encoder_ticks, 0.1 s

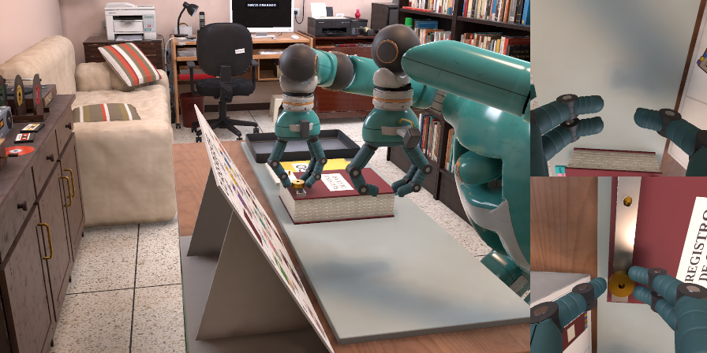R joints 128 33 -70 63 97 -102 -121, 580 5 95, 0 -1 -100, -100 -2 0, 24, tips 0 -21 145, 12 18 146, -12 22 146. L joints 129 78 -75 97 -70 103 45, 509 248 147, -1 0 -100, 100 -9 -1, 27, tips 0 23 129, 12 -21 130, -12 -21 130. Torso joints 359. Base. Camera 932 1011 488, -26 -90 -34, -96 27 0
3499,2419,1247,2768,3150,892,669,24,0,-21,145,12,18,146,-12,22,146,3517,2933,1192,3151,1253,3218,2564,27,0,23,129,12,-21,130,-12,-21,130,359,0,0,2048

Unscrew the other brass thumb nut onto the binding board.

3502,2427,1234,2777,3160,904,984,25,0,-21,145,12,18,145,-12,21,146,3516,2933,1191,3152,1252,3217,2564,28,0,23,129,12,-22,131,-12,-22,131,359,0,0,2048
